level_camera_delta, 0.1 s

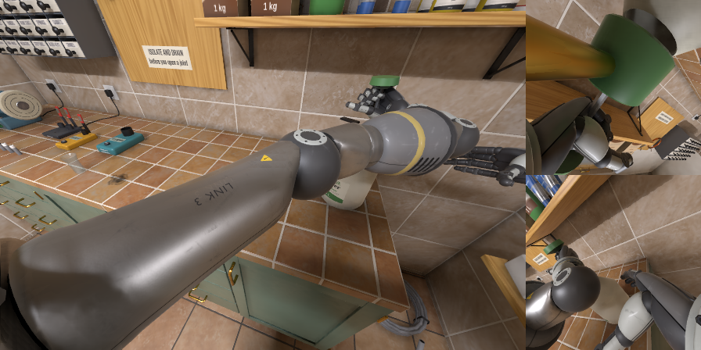R 383 201 270, -92 36 16, 25 23 94, 81, tips 13 -31 89, 18 110 90, 4 111 91, -10 111 87, -26 105 70. L 211 130 442, -93 -19 30, -32 4 -95, 7, tips 13 -6 104, 6 -17 68, 4 -35 56, -8 -31 49, -17 -31 43. Camera 442, 0 64 77, 100 0 0

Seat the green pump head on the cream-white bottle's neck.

R500500500t499501500i500500500m500500500r500500500l500501499 L500500502497502501499t500499500i500501499m500500500r500500500l501496499
